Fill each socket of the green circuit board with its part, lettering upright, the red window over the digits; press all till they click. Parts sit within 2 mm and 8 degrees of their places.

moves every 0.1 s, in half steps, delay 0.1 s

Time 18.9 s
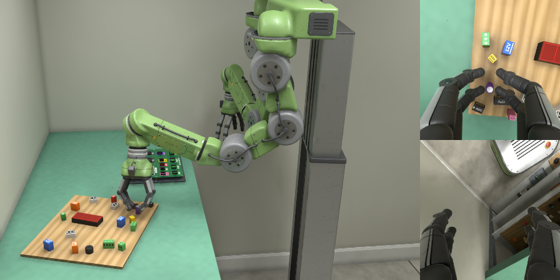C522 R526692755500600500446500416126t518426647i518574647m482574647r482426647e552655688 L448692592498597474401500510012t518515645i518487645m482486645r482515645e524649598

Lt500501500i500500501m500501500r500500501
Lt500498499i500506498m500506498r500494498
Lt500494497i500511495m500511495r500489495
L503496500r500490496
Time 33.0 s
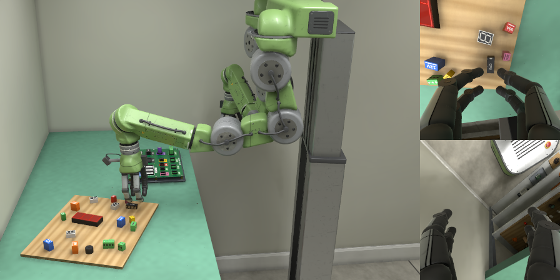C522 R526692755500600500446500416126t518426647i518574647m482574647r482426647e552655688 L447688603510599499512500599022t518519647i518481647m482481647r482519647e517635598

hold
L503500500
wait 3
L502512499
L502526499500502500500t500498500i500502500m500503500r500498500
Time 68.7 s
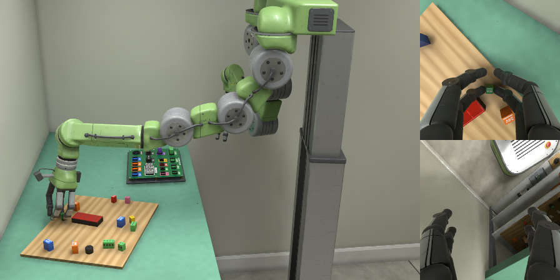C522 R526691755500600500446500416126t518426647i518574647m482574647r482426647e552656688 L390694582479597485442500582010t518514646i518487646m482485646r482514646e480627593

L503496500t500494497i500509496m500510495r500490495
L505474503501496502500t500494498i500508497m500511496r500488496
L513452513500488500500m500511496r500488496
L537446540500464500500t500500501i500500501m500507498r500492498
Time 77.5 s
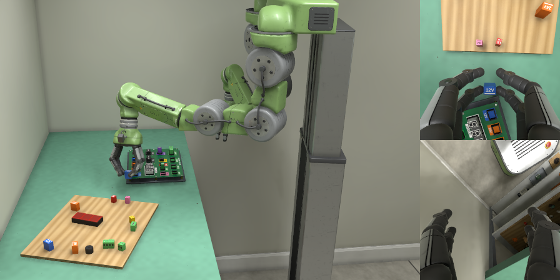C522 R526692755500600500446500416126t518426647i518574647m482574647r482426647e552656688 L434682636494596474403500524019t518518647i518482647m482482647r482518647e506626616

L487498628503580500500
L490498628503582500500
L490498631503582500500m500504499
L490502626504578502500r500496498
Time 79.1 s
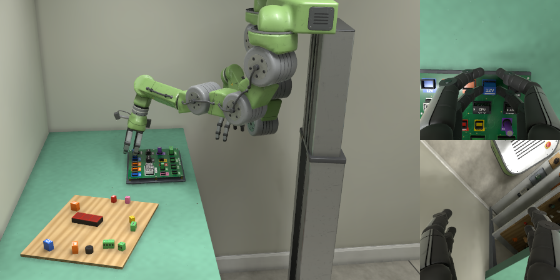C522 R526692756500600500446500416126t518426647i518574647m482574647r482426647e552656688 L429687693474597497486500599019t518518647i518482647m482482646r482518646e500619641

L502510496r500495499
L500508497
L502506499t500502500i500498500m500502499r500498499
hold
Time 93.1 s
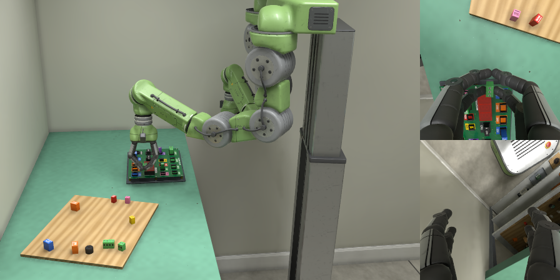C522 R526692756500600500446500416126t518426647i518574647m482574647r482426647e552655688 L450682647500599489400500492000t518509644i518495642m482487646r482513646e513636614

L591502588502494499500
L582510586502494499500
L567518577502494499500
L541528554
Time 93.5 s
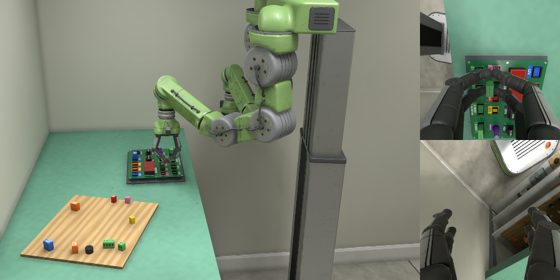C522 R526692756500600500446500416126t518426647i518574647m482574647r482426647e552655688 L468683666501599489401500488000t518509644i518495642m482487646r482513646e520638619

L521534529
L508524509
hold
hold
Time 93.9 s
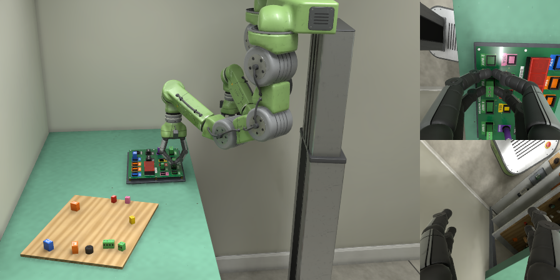C522 R526692756500600500446500416126t518426647i518574647m482574647r482426647e552655688 L472689672502599489401500487000t518509644i518495642m482487646r482513646e521641622

hold
hold
L500504497500498500500
L499506496
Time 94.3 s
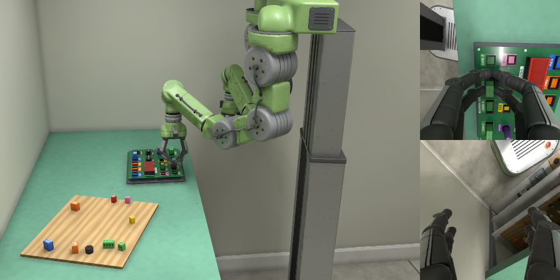C522 R526692756500600500446500416126t518426647i518574647m482574647r482426647e552655688 L472689672502599490401500487000t518509644i518495642m482487646r482513646e521641622

L500508497
L500506497
L502506499
L502506499
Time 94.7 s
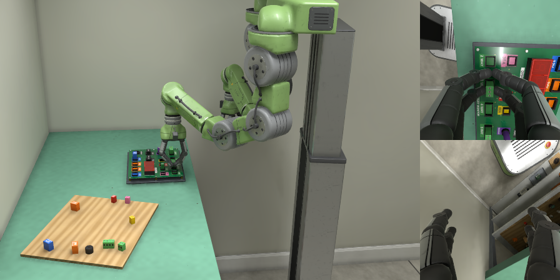C522 R526692756500600500446500416126t518426647i518574647m482574647r482426647e552655688 L471690672502599490401500486000t518509644i518495642m482487646r482513646e521642622

Lt500501501i500499501m500507498r500493498e503490495
L502504499t500505502i500492503m500501500r500500499
Lt500507503i500488504m500496501r500504501
Lt500506502i500489503m500495501r500505501
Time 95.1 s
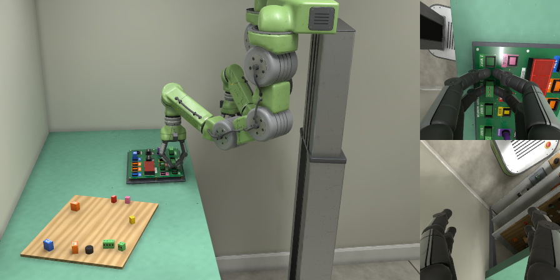C522 R526692756500600500446500416126t518426647i518574647m482574647r482426647e552655688 L471691672502599490401500486005t518512645i518491644m482486646r482514645e521642622

Lr500505501
L500494497t500503500i500496500m500497500
L501470494i500497500
L499448486501498502500
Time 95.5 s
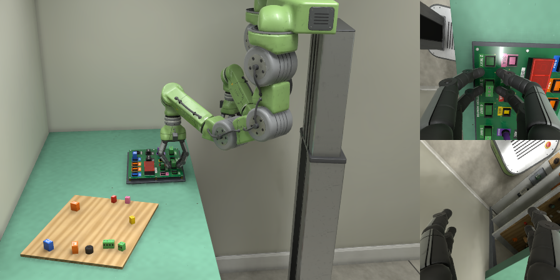C522 R526692756500600500446500416126t518426647i518574647m482574647r482426647e552655688 L471691672502599490401500486019t518518646i518482646m482482647r482519647e521642622

L488450450500490500500
L473466412500482500500
L458482387500478500500
L452494379499476498500
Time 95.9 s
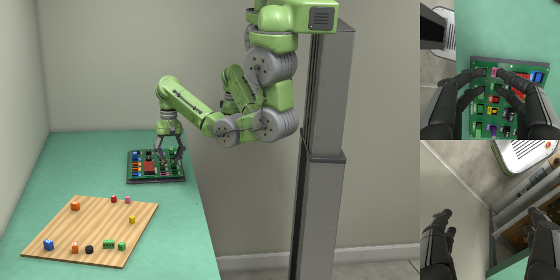C522 R526692756500600500446500416126t518426647i518574647m482574647r482426647e552655688 L466682657502600491403500475022t518519646i518481646m482481646r482519647e522638615

L449500379497474500500
L449500379497474500500
L452500379498476501500
L456500379498476501500
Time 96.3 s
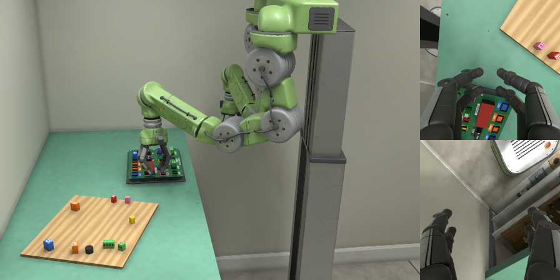C522 R526692756500600500446500416126t518426647i518574647m482574647r482426647e552655688 L456682632504600491409500459022t518519646i518481646m482481646r482519647e521638606

L461500375498474501500
L467500373498474501500
L474500372497474500500
L483500373497474500500
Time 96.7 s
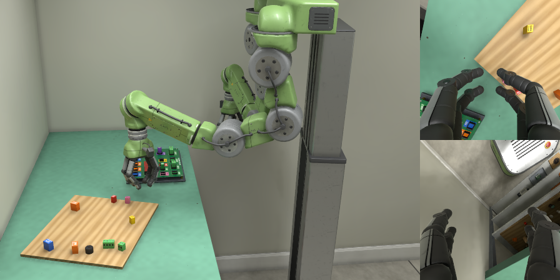C522 R526692755500600500446500416126t518426647i518574647m482574647r482426647e552655688 L449682610506600492417500445022t518519646i518481646m482481646r482519647e519638601

L491498371498474501500
L496498370498476501500
L501498371498476501500
L504500371498476501500
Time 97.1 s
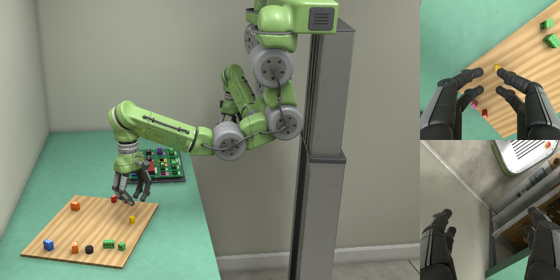C522 R526692755500600500446500416126t518426647i518574647m482574647r482426647e552655688 L447681583507600493428500430022t518519646i518481646m482481646r482519647e518637594

L509502370499474498500
L508502373499474498500
L505508381498476501500
L501518396498480501500
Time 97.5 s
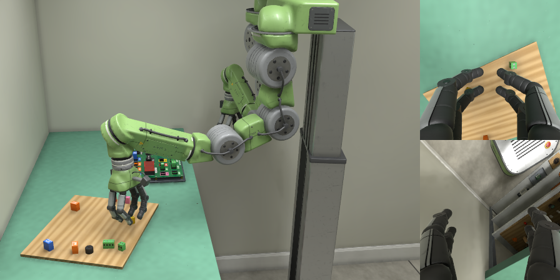C522 R526691755500600500446500416126t518426647i518574647m482574647r482426647e552655688 L449682557509599495442501418022t518519646i518481646m482481646r482519647e515637586

L498528427497486500500
L499532460497492500500
L499522486
hold
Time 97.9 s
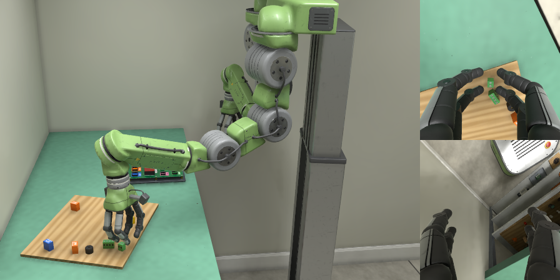C522 R526691755500600500446500416126t518426647i518574647m482574647r482426647e552655688 L448688543510599495450501414022t518519646i518481646m482481646r482519647e511638579

hold
hold
Le507478502
hold
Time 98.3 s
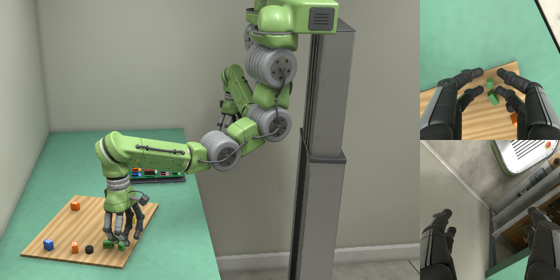C522 R526691755500600500446500416126t518426647i518574647m482574647r482426647e552655688 L448688543509599495450500414022t518519646i518481646m482481646r482519647e511638579

L502506499
L501516502
L501524502m500501500r500499500
L500526500t500496499i500505499m500506498r500494498
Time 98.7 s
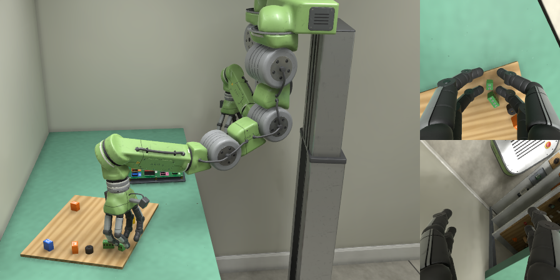C522 R526691755500600500446500416126t518426647i518574647m482574647r482426647e552655688 L448691543509599495450500414022t518519646i518481646m482481646r482519647e511639579

L500522500t500498500i500501500m500502500r500498500
L501512502t500496500i500504500m500504500r500496500
L503504500t500497501i500503501r500497501
hold
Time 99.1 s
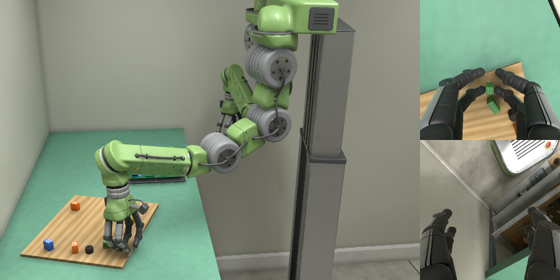C522 R526691755500600500446500416126t518426647i518574647m482574647r482426647e552655688 L448695543509599495450500414015t518515646i518484646m482485646r482515646e511640579

L503500500t500498499i500503499m500503499r500496499
Lt500495498i500508497m500508497r500492497
L501486502500502500500t500499500i500501500m500501500r500499500
L503460503t500501501m500501501
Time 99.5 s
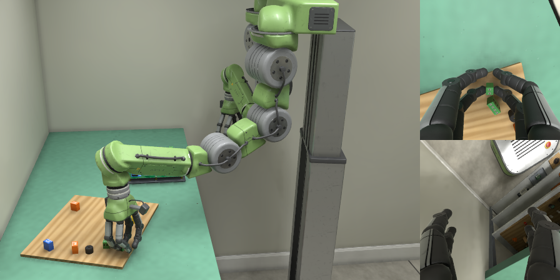C522 R526691755500600500446500416126t518426647i518574647m482574647r482426647e552655688 L448695543509599495450500414005t518511645i518490645m482487646r482513646e512640579

L503442526500506500500
L507440563500514500500
L506454600500522500500m500502500
L502474621500526500500r500498499
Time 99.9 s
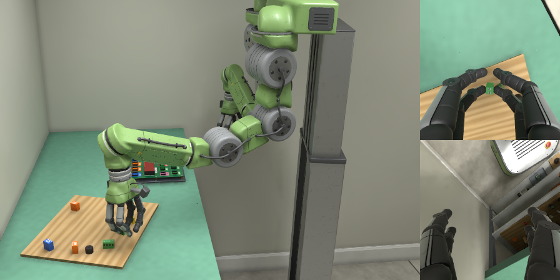C522 R526691755500600500446500416126t518426647i518574647m482574647r482426647e552655688 L449684552508599494444500417009t518513647i518487646m482486647r482514647e513637582

L499490629502528499500m500502499
L498498632502528499500
L500500631502528499500m500503499r500498499
L505500631503530500500r500497499
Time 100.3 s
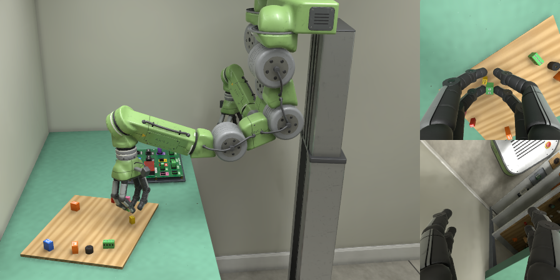C522 R526692755500600500446500416126t518426647i518574647m482574647r482426647e552655688 L448682582507599492427500432009t518513647i518487646m482486647r482514647e518637593

L514500632503530500500
L524500629500528500500
L533498627500528500500m500503499
L542500626503528500500
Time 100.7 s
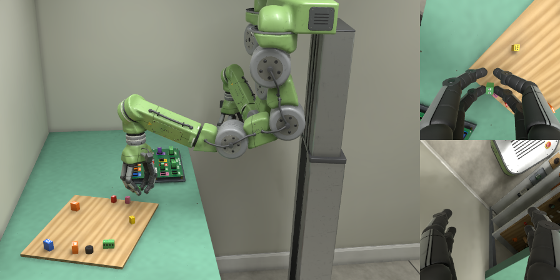C522 R526691755500600500446500416126t518426647i518574647m482574647r482426647e552655688 L451682605505599490415499447009t518513647i518487646m482486647r482514647e521637598

L549500622503528500500r500496499
L555500620502528499500m500503498
L559500619502526499500
L561500618502526499500
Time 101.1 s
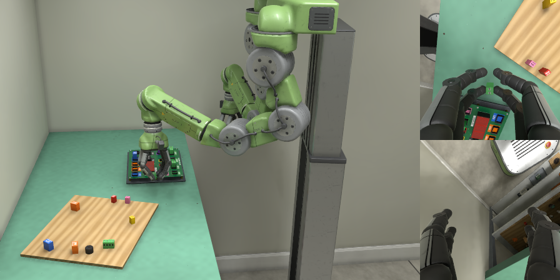C522 R526692755500600500446500416126t518426647i518574647m482574647r482426647e552655688 L462682634503599489406499467009t518513647i518487646m482486646r482514647e526638606

L560506613503526500500
L552514607503526500500
L538524585502520499500m500504499
L523534554502512499500r500496499
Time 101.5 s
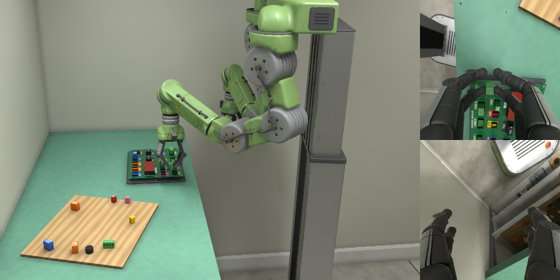C522 R526692756500600500446500416126t518426647i518574647m482574647r482426647e552655688 L472684656501599489401499484009t518513647i518487646m482486646r482513647e527640612

L510532525
hold
L502502499m500504499
hold
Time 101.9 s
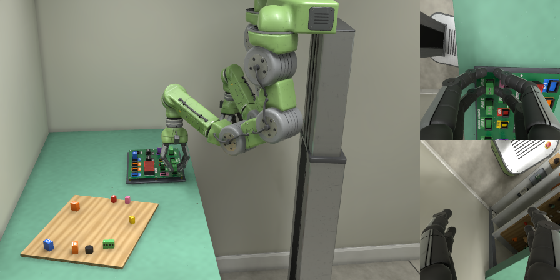C522 R526692756500600500446500416126t518426647i518574647m482574647r482426647e552655688 L473689659501599489401500486009t518513647i518487646m482486647r482513647e527642613

hold
L502504499502504499500
L500508500502506499500
L499510498500504500500
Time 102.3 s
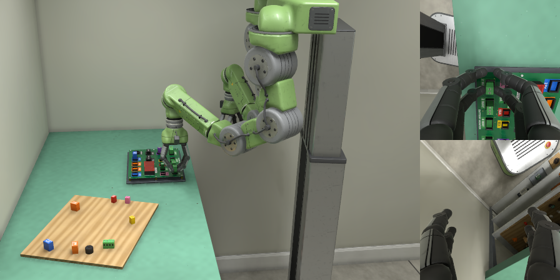C522 R526692756500600500446500416126t518426647i518574647m482574647r482426647e552655688 L473690659502599490401500488009t518513647i518487646m482486647r482513647e527643613

L500508497t500503500i500497500m500502499r500498498
L503506497
Lm500501499r500499498
L502500499t500503500i500497500m500499499r500501499
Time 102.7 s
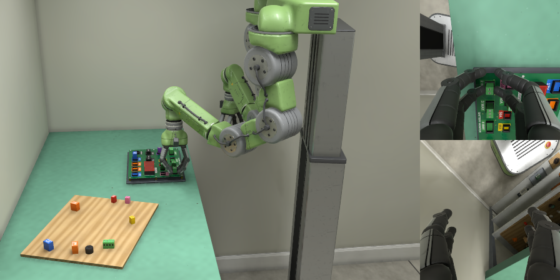C522 R526692756500600500446500416126t518426647i518574647m482574647r482426647e552655688 L473691659501599490401500488014t518515647i518485646m482486646r482514646e527644613

Lt500502500m500498499r500502499
Lm500498500r500502500
L502494499t500502500i500498500m500496500r500504501
L502472496500498500500m500496501
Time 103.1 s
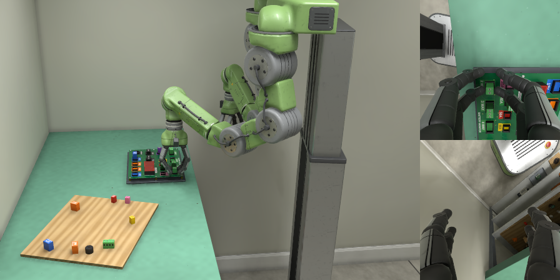C522 R526692756500600500446500416126t518426647i518574647m482574647r482426647e552655688 L473691659501599490401500488019t518518647i518482646m482484646r482516645e527643613

L497452487500492500500
L479452458500466500500
L461468426500440500500
L445482409500424500500
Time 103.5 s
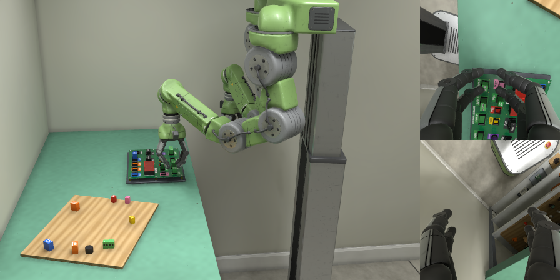C522 R526692756500600500446500416126t518426647i518574647m482574647r482426647e552655688 L469682651503599490406500466021t518519647i518481646m482481647r482518646e525639611

L437494405500420500500
L435498403500416500500
L442500403500416500500
L453500399498416501500
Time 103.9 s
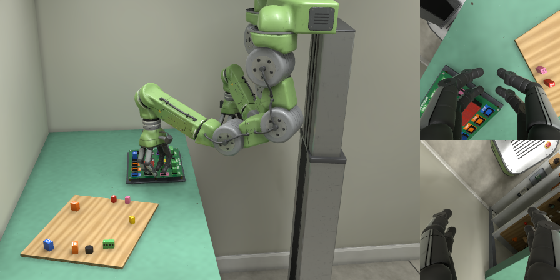C522 R526692755500600500446500416126t518426647i518574647m482574647r482426647e552655688 L458682634508599494435501424021t518519647i518481646m482481647r482518646e521639607

L465500395497416500500
L479498391498414501500
L490498388498416501500
L498500386498416501500
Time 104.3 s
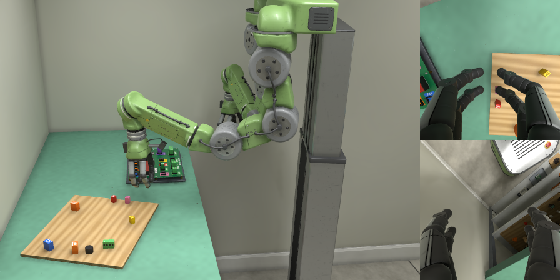C522 R526692755500600500446500416126t518426647i518574647m482574647r482426647e552655688 L451682612510599500491501400021t518519647i518481646m482481647r482518646e518640601

L502502388500418500500
L500510398500426500500
L497518410499436498500
L496528437497454500500
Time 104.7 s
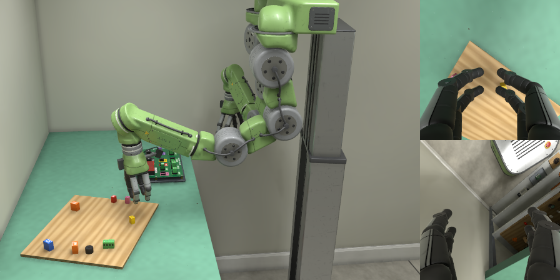C522 R526691755500600500446500416126t518426647i518574647m482574647r482426647e552655688 L451684588509599506551501414021t518519647i518481646m482481647r482518646e518643592

L495532465497474500500
L497522487498490501500
L500506497
hold
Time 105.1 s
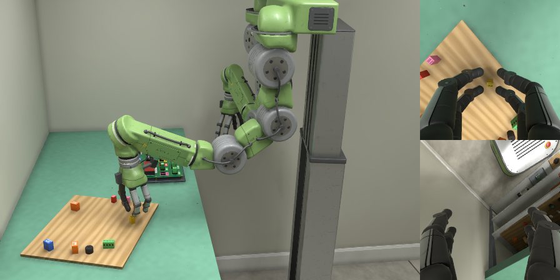C522 R526691755500600500446500416126t518426647i518574647m482574647r482426647e552655688 L449688583508599507561501421021t518519647i518481646m482481647r482518646e518646591

hold
L503508500500498500500
L502520499500496500500t500497500i500502500m500503500r500498500
L502526499t500497499i500504499m500505499r500496499
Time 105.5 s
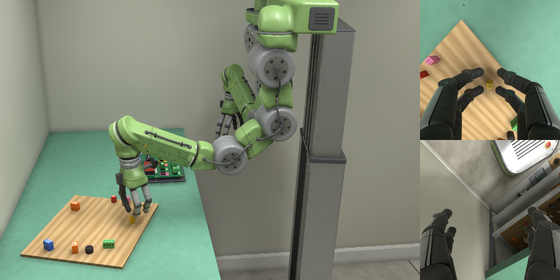C522 R526691755500600500446500416126t518426647i518574647m482574647r482426647e552655688 L450690584508599507562500421021t518519647i518481646m482481647r482518646e518647591

L500524500t500498500i500502500m500502500r500499500
L501516502t500496500i500504500m500504500r500496500
L503508500t500498500i500502500m500503500r500498500
Lt500495498i500508497m500509497r500492497
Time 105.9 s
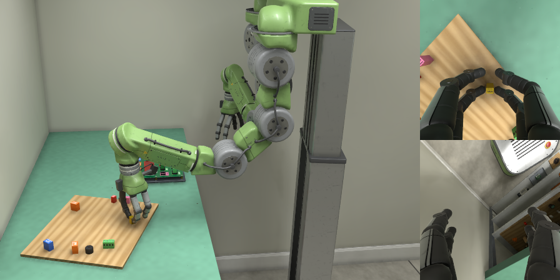C522 R526691755500600500446500416126t518426647i518574647m482574647r482426647e552655688 L450694584508599507562500422012t518514646i518486646m482486646r482515646e518651591

Lt500501500i500499500m500501500r500501500
Lt500498499i500503499m500504498r500496499
L503496500t500495498i500506498m500509496r500491497
L502474506t500492497i500511496m500512495r500487495
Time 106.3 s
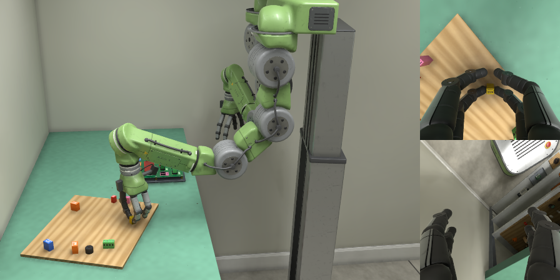C522 R526691755500600500446500416126t518426647i518574647m482574647r482426647e552655688 L450694584508599507562500422008t518513645i518488645m482487646r482514646e519651591

L504450515500502500500r500488496
L508436548500506500500i500505498
L512438582500512500500t500501501i500499501m500507498r500493498
L516460610499516498500t500504502i500495502m500503499r500498499
